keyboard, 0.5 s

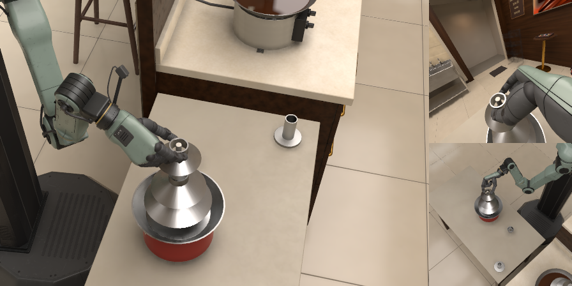R -37 1089 907, 70 64 32, 41 1 -91, 23, tips 19 27 148, 20 84 150, 8 53 76, -13 51 68. Camera 1464, 4 76 65, 100 -5 0

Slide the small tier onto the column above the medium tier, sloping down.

> f48 x15
